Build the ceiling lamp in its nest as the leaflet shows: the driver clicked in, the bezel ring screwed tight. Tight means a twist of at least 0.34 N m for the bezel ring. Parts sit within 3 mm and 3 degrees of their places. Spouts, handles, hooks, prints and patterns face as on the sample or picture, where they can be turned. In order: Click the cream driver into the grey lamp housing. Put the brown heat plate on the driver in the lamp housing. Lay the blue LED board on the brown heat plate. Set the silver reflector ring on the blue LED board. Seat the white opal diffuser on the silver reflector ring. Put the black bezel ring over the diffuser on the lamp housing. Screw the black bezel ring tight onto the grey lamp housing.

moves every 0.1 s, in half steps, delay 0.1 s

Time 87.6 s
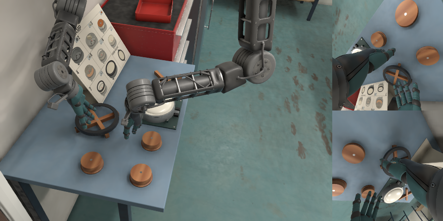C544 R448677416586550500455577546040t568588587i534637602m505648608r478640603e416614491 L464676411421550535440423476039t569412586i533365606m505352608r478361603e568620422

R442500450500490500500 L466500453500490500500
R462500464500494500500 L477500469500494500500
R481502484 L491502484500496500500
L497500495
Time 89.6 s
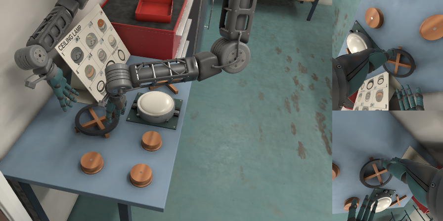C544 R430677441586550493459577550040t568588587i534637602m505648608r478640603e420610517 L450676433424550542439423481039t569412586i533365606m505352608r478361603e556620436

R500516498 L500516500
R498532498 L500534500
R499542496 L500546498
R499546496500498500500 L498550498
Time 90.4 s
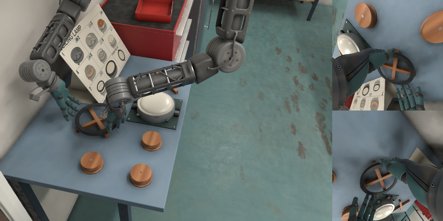C544 R431690440586550493459577550040t568588587i534637602m505648608r478640603e424609510 L449690433424550542439423481039t569412586i533365606m505352608r478361603e551621438

R513510496 L487510504
R511500498 L489500502
R506486499 L494486501
R502470498i499500501 L498470502i500497496
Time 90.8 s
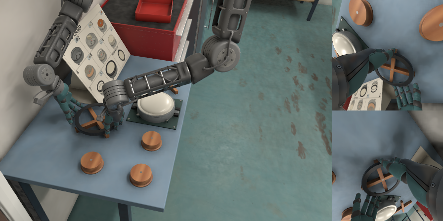C544 R433691439586551494459576550041t568588587i534638601m505649606r478640603e425610510 L447692434424550542439423481040t569412586i533363604m505352608r478361603e549621438

R502452498m500498502 L498452502i500497496
R506440501 L502440502500500500500i500497495
R522440510 L523440508i500498495e538500493
R545450519i500499502m501498502 L547448519
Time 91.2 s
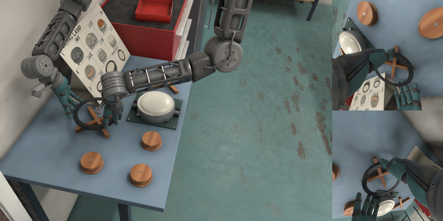C544 R434681439586551493458576550041t568588587i533639602m505649607r478640603e423611516 L447681434424551541438423481041t569412586i533361602m505352608r478361603e554621437

R574474528 L574472528i500500498
R589492533498502500500i500499501e521522549 L587492533i500500501
R595500536i500499500m500501500 L595500536i500501503m501500500
R593500538i500499500 L595500536
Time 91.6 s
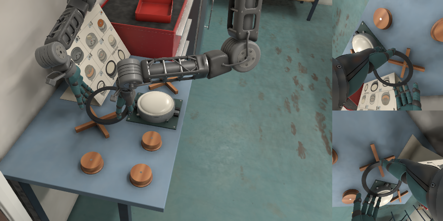C544 R448675444586551493458576549040t568588587i533639602m506647608r478640603e426615524 L461676439425551541438424481041t569412586i533360600m505352607r478361603e567620440

R593500536 L593502536
R593500536 L593502536
R593498534m500500499 L593500536i500501501e593460513
R593500534 L593500536e590454511
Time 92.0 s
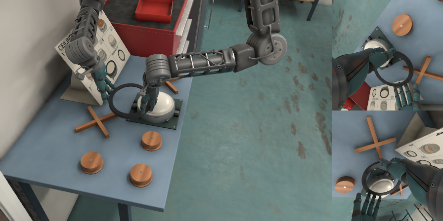C544 R471676453586551493459576549041t568588587i533638602m506649608r478640603e435620535 L484676448424551542438423481041t569412586i533361602m506352607r478361603e593613445

R589500533m499501498 L589500533i500502502e581450511
R580504531m499502497 L578504531m499501501e569452511
R553514520m499502496 L551514520
R527522507m500502496 L526524511i499502502
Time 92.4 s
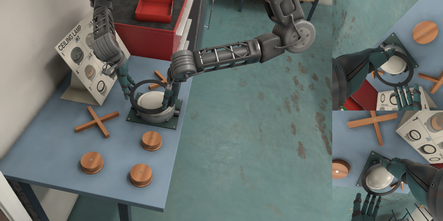C544 R489676460586551493458576549040t568588587i533638602m505648609r478640603e442622539 L503676455425551542438424481041t569412586i534361602m506352607r478361603e608604447

R510516502m500502495 L507518503
Rm500503494
Rm501500497
Rm501499502 Li500502502
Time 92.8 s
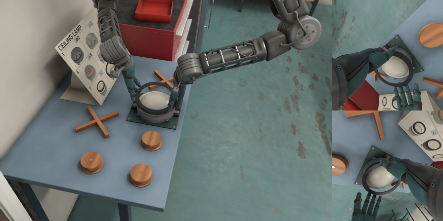C544 R491679461586551493459576549042t568588587i533638601m505650604r478640603e443622539 L505679456424551542438423481040t569412586i533362602m505352608r478361603e608603448

hold
Rm500498504
R498500498i499499502m500497503 L498500500
Rm500497503 L496500497i500501501
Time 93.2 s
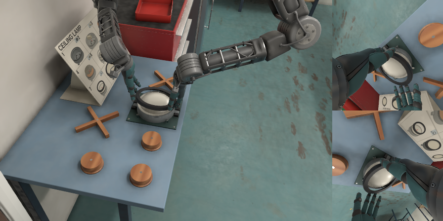C544 R491679461586551493459576549042t568588587i533638602m506650606r478640603e443622539 L505679456425551542438424481040t569412586i533362603m505352608r478361603e608603448

R500500498m500497503
Rm500497503
Rm500497503
Rm500497503 Lm501500500
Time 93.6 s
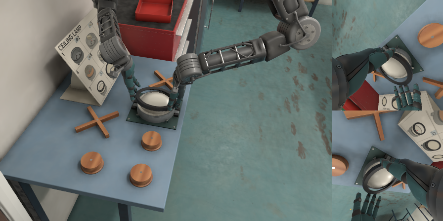C544 R491679461586551494458576549041t568588587i533638603m505649607r478640603e443622539 L505679456425551542438424481041t569412586i533362602m505352607r478361603e608604448

R502508498i500499501 L500506502
R504522499m501497503 L500520502m500501501
R504528499 L500526502i499502502
R504524501m501496504 L500522502
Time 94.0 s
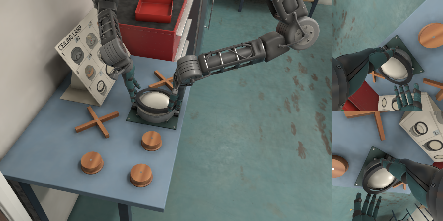C544 R491683461586551494458576550041t568588587i533638603m505649607r478640603e443622538 L505683456425551542438424481041t569412586i533361602m506351607r478361603e607604448

R500516502 L504514501
R493506503i499498500 L509506498i499503502
R489492504m501497503 L513492496m501502502
R487478504i500500499 L513478496m501500500
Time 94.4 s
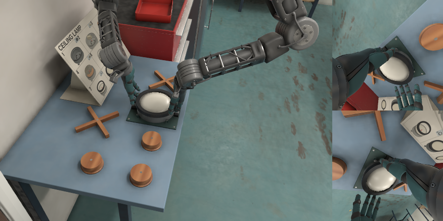C544 R490684461586551493458576549038t568588587i533636603m506646610r478640603e443622539 L506684455424550542438423481039t569412586i532364604m506352608r478361603e608604448

R491478502m501500500 L511478498i501498499m500499500
Ri500502500m500502498
Ri500501500m499503497 L502498500
R500500500
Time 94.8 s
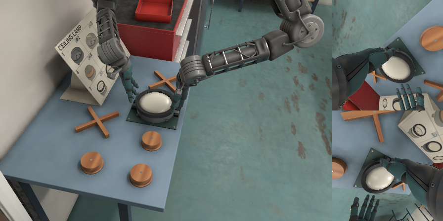C544 R489681461586551493459576549040t568588587i533639602m506647609r478640603e442622540 L508681455424550542438423481041t569412586i533362603m506351608r478361603e610602448

hold
R493498505 L500490500
R483492513498502498500 L500472500
R467494524495504493500 L498464510495504503500
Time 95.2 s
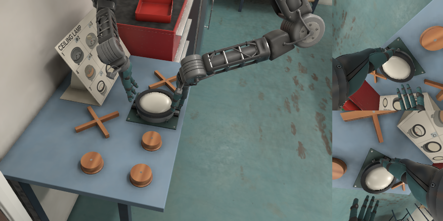C544 R487680463586550492459577549041t568588587i533638602m505648608r478640603e441621542 L508678455424550542438423481041t569412586i533362603m506352608r478361603e611601447

R447504535492508488500e467488557 L496472532486512510500
R433510542491510484500 L493484550481518517500
R431510542491510484500 L491492557480520519500
R441508534490510486500 L493498558478520518500
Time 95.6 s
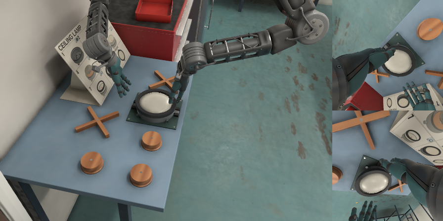C544 R476681469590542485469583547041t568588587i533638602m505648608r478640603e436619551 L507674463425549544444417496041t569412586i533362603m506352608r478361603e613599449

R457506524494508489500 L494500556476520518500
R475504516497504493500 L496502556478520518500
R491502504 L496502554479520516500e506496522
L497510540483516513500e501500514
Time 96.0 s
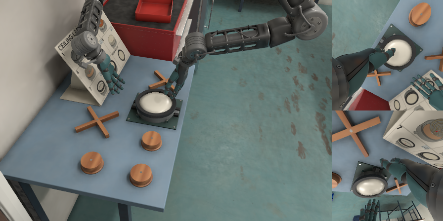C544 R468682474591535478477587544041t568588587i533638602m505648608r478640603e432616560 L505674477426546549459411521041t569412586i533362603m506352608r478361603e615598456

R500500500 L497520516493508507500
R500500500 L504520491
L509514471m501499498
L511510453m504496495
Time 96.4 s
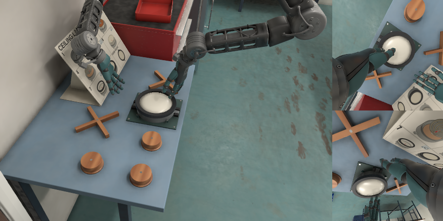C544 R468682474591535479477587545041t568588587i533638602m505648608r478640603e432616560 L506676477427546550461411525037t569412586i533362603m501358614r478361603e615598456

L506508434m505493492
L494506424m506491491
L480506425m506491491
L466508433m507491492e476514457
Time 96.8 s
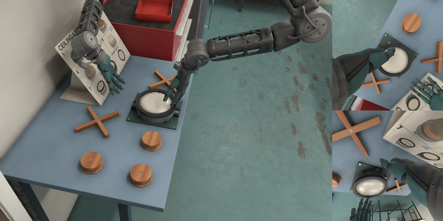C544 R468682474591535478477587544041t568588587i533638602m505648608r478640603e432616560 L506676464427547549460412525038t569412586i533362603m503356610r478361603e615597449

L454508441m506492492
L444508453m505492492
L438508464m503491491
L433508477501502504500m501490490
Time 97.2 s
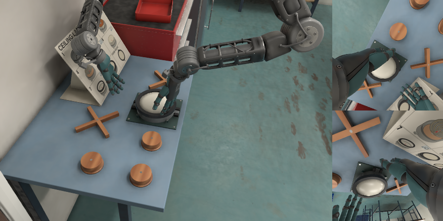C544 R468682474591535479477587545041t568588587i533638602m505648608r478640603e432616560 L494676452427547549461412525038t569412586i533362603m508356610r478361603e605604442

L429508489m501489489
L428508503m501489489
L432508518m503488488
L437510533e448532519
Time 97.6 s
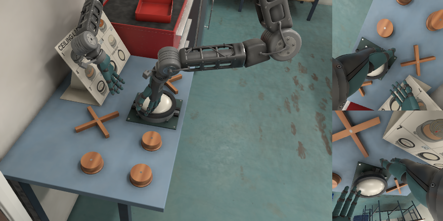C544 R468682474591535479477587545041t568588587i533638602m505648608r478640603e432616560 L478676453427547550461412526040t569412586i533362603m504352608r478361603e592614445

L445510545e455526524
L457512557m506494492e466520530
L469512567503500507500m505497496e479514537
L482512574m502500500e491508539
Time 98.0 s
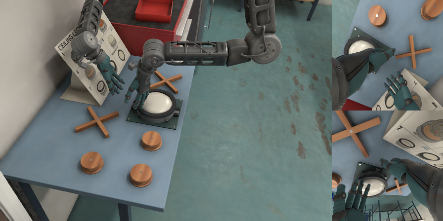C544 R468682474591535479477587545041t568588587i533638602m505648608r478640603e432616560 L469676464427548549460413527044t569412586i533362603m510345600r478361603e583619451

L498512577m499501501
L514512576m499502502
L529512573m498502502
L540512567m497501501
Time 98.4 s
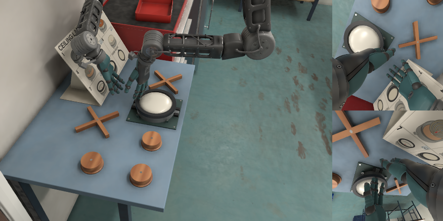C544 R468682474591535479477587545041t568588587i533638602m505648608r478640603e432616560 L470677479427548549460412527042t569412586i533362603m512350605r478361603e584619460

L552510559m496500501e552478518
L561508546m495501501e558472505
L569508533e563466500
L574506520m494501501e565462492
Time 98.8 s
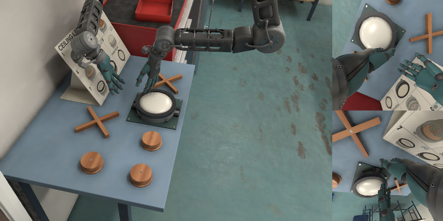C544 R468682473591535479477587544041t568588587i533638602m505648608r478640603e432616560 L482677488427547549462412528041t569412586i533362603m512351606r478361603e595613463

L576506506m493501501e565460482
L573506489m492501502e560458471
L572506477e556456462
L566504464m491498499e548456452
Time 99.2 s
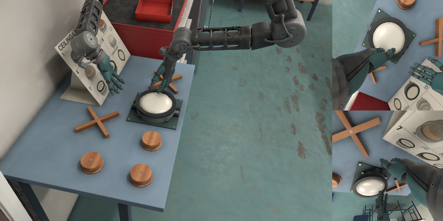C544 R468682474591535479477587545041t568588587i533638602m505648608r478640603e432616560 L497677486426546550463411527039t569412586i533362603m512355611r478361603e608605458

L558504452m490497497e539458446
L546504441m490494494e527464442
L533504435m489493493e517470442
L519504430m489491491e506478444
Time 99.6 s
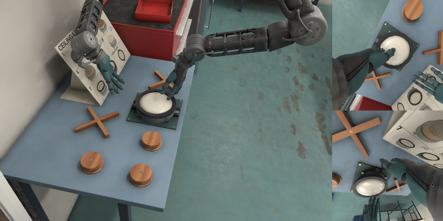C544 R468682474591535478477587545041t568588587i533638602m505648608r478640603e432616560 L505677474426545550464411526037t569412586i533362603m506358613r478361603e614597446

L505504428m490490490
L491504427m493489489
L476504430m495488488
L463504438m497487487
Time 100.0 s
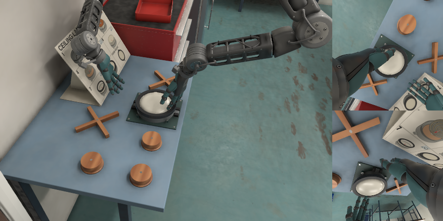C544 R468682474591535479477587545041t568588587i533638602m505648608r478640603e432616560 L503677460426544550463410525038t569412586i533362603m497357611r478361603e612597437

L451504448m500488487
L441504458m504488487
L435504469m507490489e446542494
L436506482m510490489e446538496
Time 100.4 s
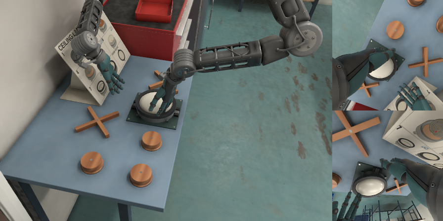C544 R468682474591535479477587545041t568588587i533638602m505648608r478640603e432616560 L490678452426545550462411524041t569412586i533362603m491350605r478361603e602605435

L442506493m513493492
L449508501m516495494
L452506507m518499499
L450504515m521502503
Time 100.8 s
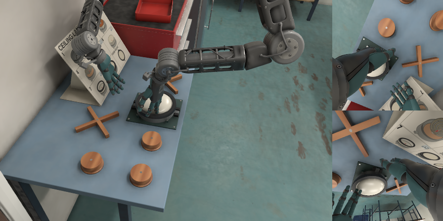C544 R469682474591535479477587545041t568588587i533638602m505648608r478640603e432616560 L481678452428549549457413524045t569412586i533362603m489342594r478361603e592611437

L447504523m523506508
L448504529m522509511
L459506533m519509509
L457504543m520511512
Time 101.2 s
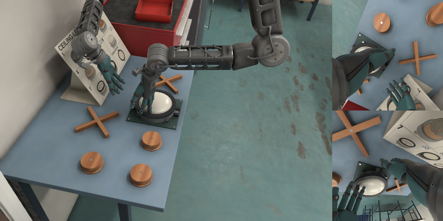C544 R469682473591535479477587544041t568588587i533638602m505648608r478640603e432616560 L474678457429551548456414526047t569412586i533362603m501338590r478361603e585616441

L461506548m519514515
L466506549m517524527
L476508550m510524525e499504518
L482506554m509528528
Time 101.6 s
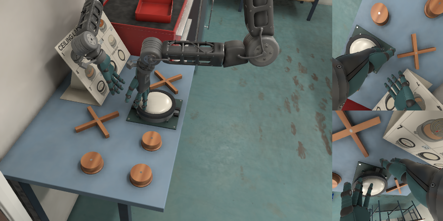C544 R469682473591535479477587544041t568588587i533638602m505648608r478640603e432616560 L470678465429553547455415528047t569412586i533362603m519338587r478361603e581618446

L483504558m504528529
L495506548m502518514
L510502543m494500502
L517500542m491490495
